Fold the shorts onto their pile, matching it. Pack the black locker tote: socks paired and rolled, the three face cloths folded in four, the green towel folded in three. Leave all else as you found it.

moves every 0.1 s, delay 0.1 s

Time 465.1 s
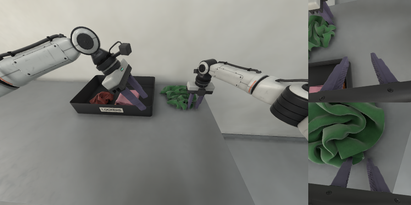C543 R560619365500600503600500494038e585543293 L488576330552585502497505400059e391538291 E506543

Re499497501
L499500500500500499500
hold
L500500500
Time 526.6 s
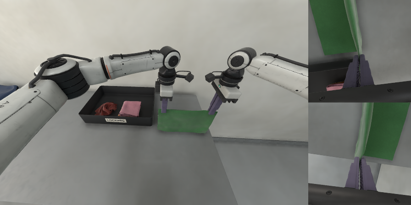C543 R571600338500600501505499600004e613539276 L511600341500600500495500400004e444535308 E506543

hold
hold
hold
hold
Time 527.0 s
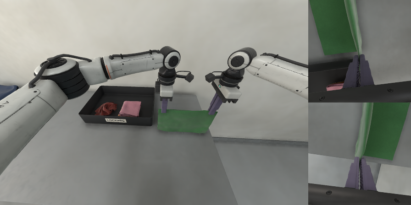C543 R571600338500600501505499600004e613539276 L511600341500600500495500400004e444535308 E506543

hold
hold
hold
hold
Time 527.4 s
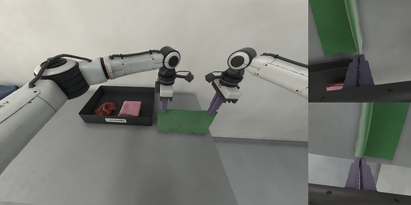C543 R571600338500600501505500600004e613539276 L511600341500600500495500400004e444535308 E506543

hold
hold
hold
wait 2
R500503498499500500500 L500502498499500500500
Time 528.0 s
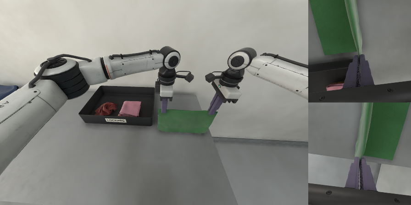C543 R571600338500600500505500600004e613539276 L511600341500600500495500400004e444535308 E506543

R500506495498500500500 L500506495
R499508491498500500500 L500509491498500500500
R499509488498500500500 L499509488498500500500
R499509485497500500500 L499508485497500500500
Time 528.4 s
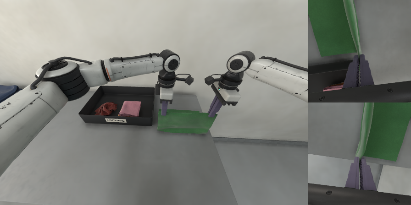C543 R571603335500600498505502600004e614541275 L511603338500600498495498400004e443536308 E506543

R499507482497500501500 L499507483497500500500e495501500
R499506479e508500492 L499506480
R499505478498500500500 L499505477498500500500
R499504477 L498505476
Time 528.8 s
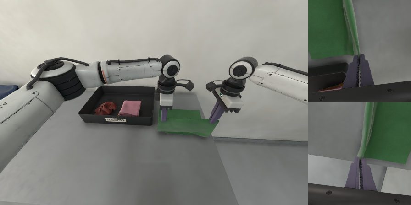C543 R570605325500600495505505600004e618541271 L511605328500600495495495400004e440537308 E506543

R498506477 L498506477
R499506477 L498505478
R499505478 L498505478
R499506480 L499507480500500500500
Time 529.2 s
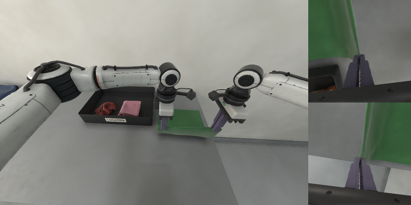C543 R570608315500600495505505600004e623542265 L510608318500600495495495400004e436538308 E506543

R499509482500499500500 L499509482501500500500
R499511483502499500500 L499511483502500500500
R499512484503500500500 L499511483503500500500
R499512484504500500500 L499512485504500500500
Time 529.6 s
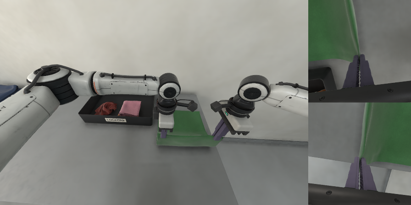C543 R570612308500600498505502600004e626544259 L510612310500600498495498400004e435540308 E506543

R499513485504500500500 L499513486504500500500e499500500
R499513486504500500500e507500487 L499514486504500500500
R499514487505500500500e507500486 L500513486505500499500
R500514488506500500500 L500514487505500499500
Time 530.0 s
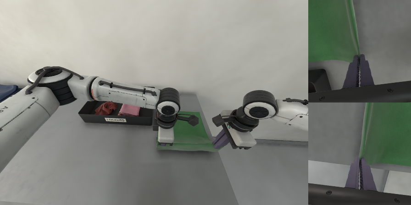C543 R569617302500600504505496600004e629545255 L509618305500600504495504400004e435540308 E506543

R500515488506500500500 L500515488506500500500
R499515489506500500500 L499515489506500500500
R499515489506500499500 L499514489506500499500
R500514490506500499500 L499514490506500499500
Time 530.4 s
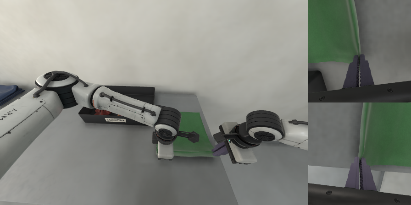C543 R569625296501599514505486599004e632547247 L509625299501599514495514401004e437544308 E506543

R500514491506500500500 L500514490506500500500
R500514491506500500500 L500514491506500500500
R499514491506500500500 L499514492506500500500
R499512492506500500500 L499512492506500500500
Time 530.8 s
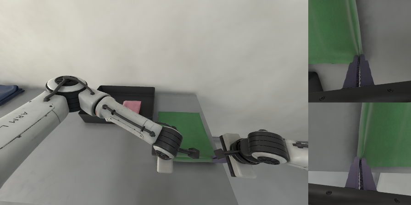C543 R569631293501598522505478597004e633549243 L509631296501598522495522403004e440546308 E506543

R500511493505500499500 L499511493506500500500
R500509495505500499500 L500510495505500500500
R500508496505500500500 L500509496504500499500
R500508495505500500500 L499508496504500499500
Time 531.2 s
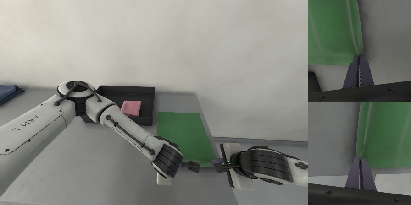C543 R569636290501595530505469595004e634552239 L509636292502595530495530405004e445551307 E506543

R500508496504500500500 L500507496505500500500
R500507497504499500500 L500506496504500500500
R499505497504500500500 L500505497503500500500
R499503498 L499504498503500500500
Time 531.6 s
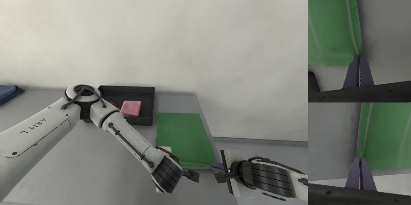C543 R569639288501593536504464593004e634553237 L509639291502594535495535407004e447553307 E506543

R500502498501500500500 L500502499
L500501499
R500501500
hold
hold
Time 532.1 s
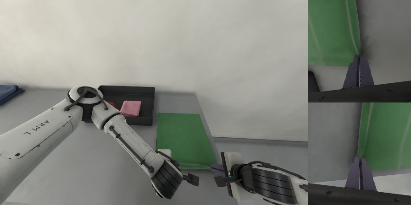C543 R568640288501593537505463593004e634553236 L509640290502593537495537407004e449554306 E506543

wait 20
R500499500500500500514 L500500500500500500515
R500499500499500500527 L500499500499500500527
R500498500 L500498500
R500498500499500500540 L500498500498500500540
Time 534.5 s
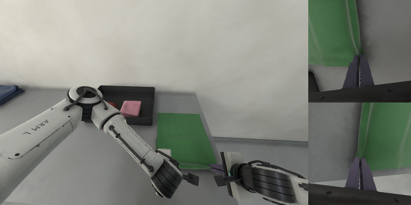C543 R568639288501593536505464593013e634553237 L509639290502593536495536407004e448553306 E506543

R500498499497500500500 L501497499497500500500
R500497499497500500508 L500497499497500500517
R500496499497500500500 L500497499497500500500
R500496498496500500500 L500496499497500500503
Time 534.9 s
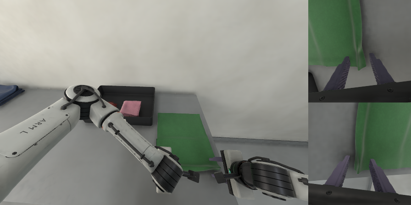C543 R568638287501595532505468595052e634552237 L509638290502595532495532405051e446552307 E506543

R500494498495500500500 L500494499496500501500
R500491498495500500504 L500491498495500501500
R500488498494500500500 L500488497494500500500
R499486498493500501500 L499486497493500500500
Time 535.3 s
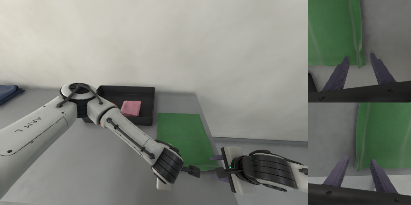C543 R569635286501596526505474596056e634551238 L509636289501596527495527404054e445551307 E506543

R499486498493500501500 L499485498493500500500
R500486498494500500500 L500486498494500501503
R500488498495500500500 L500488498494500501500
R501491499495500500505 L500490500495500500507e495491501
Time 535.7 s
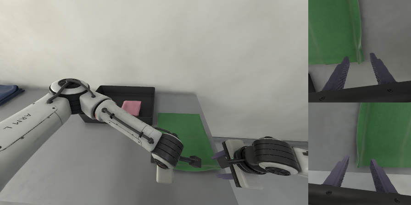C543 R568629285500599517505483598056e634549240 L509629288501599517495517402054e441548308 E506543

R501494502496500500500 L500494502497500500500e496493501
R500495505497500500510 L501496505497500500504
R500496509497500500500 L501497510497500500500
R501497514498500500506e497496511 L501497513498500500506
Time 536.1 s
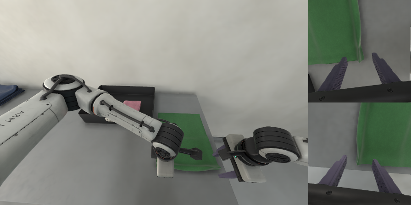C543 R568625287500600510505490599066e633548244 L509626290501600510495510401065e438545308 E506543

R501497518498500500500 L501497517498500500500
R501497520498500500507 L501497521498500501507
R501497523498500500500 L501497524498500501500
R502498525498500500507 L501497525498500500507
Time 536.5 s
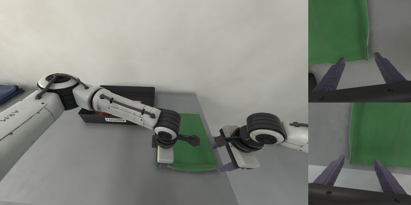C543 R569624294500600507505493600079e631547249 L509624297500600507495507400078e437544308 E506543

R502498527498500500500 L501497526
R501497528499500500507 L502498528499500500507
R501498528499500500500 L502498528498500500500
R502498528499500500506 L502498527499500500506
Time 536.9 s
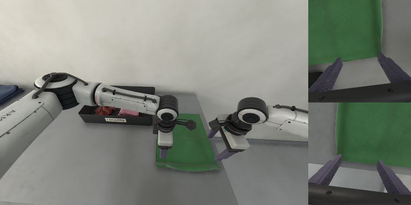C543 R569623307500600503505497600093e626547258 L510623310500600503495503400092e436544308 E506543

R502498527499500500500 L501499527499500500500
R502498526500500500505 L501499526499500500505
R501499524500500500500 L502499524
R501499521499500500503 L502498521500499500503e505497500
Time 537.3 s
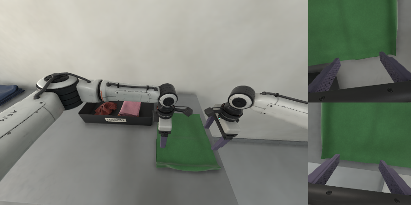C543 R570622317500600501505499600104e623548263 L510623320500600501495501400103e437545308 E506543

R501499518 L501499518e504497500
R501499515 L501499516500500500500e504498500
R501500510 L501500511
R501499507 L501499507
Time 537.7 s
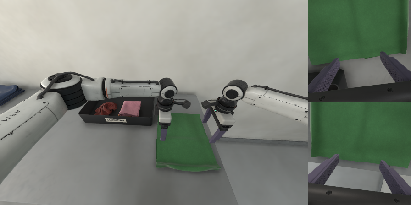C543 R571622326500600500505500600107e619548269 L511622329500600500495500400106e440544308 E506543

hold
R500500501
hold
hold
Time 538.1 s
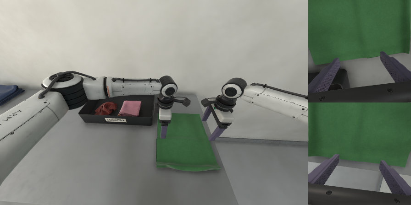C543 R571622327500600500505500600107e618548269 L511622330500600500495500400106e440544308 E506543

R500502500 L500503500
R500509500e500506501 L500509500e499509500
R500518500e500515501 L500517500e499518500
R500523500e500522500 L500523500e499523500
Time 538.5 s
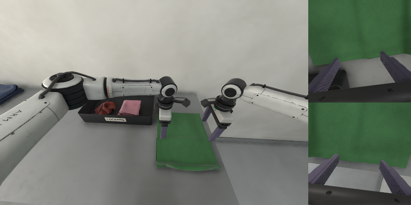C543 R571622327500600500505500600107e618546270 L511622330500600500495500400106e440543308 E506543

R500524500e500523500 L500524500e499523500
R500522500e500522500 L500523500e499522500
R500517500e500519500 L500517500e499518500
R500509500e500511500 L500508500
